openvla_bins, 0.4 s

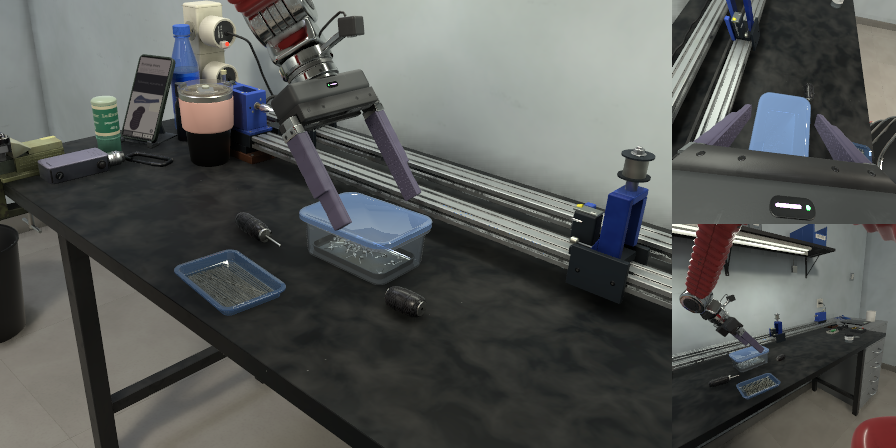R 49 -26 842, 44 89 -8, -70 29 -65, 119. Camera 416, 1 -91 -42

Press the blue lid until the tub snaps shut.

141 133 117 128 128 128 163
